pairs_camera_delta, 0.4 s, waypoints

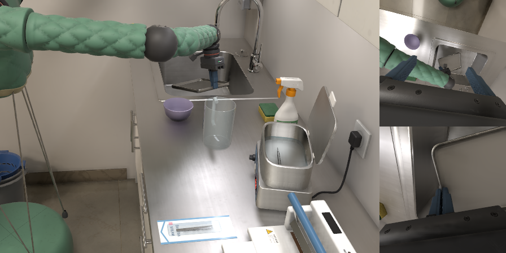R 103 -171 2018, 11 95 28, -54 -18 82, 3. L -119 -511 1728, -6 86 51, -16 -51 84, 110. Camera 1797, 5 -86 -51

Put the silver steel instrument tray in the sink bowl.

R: position x=+3 y=+74 z=+99 rotation rx=+3.1 ry=-4.4 rz=-0.2 grip=-2 | L: position x=+0 y=+0 z=+0 rotation rx=+0.1 ry=+0.0 rz=+0.0
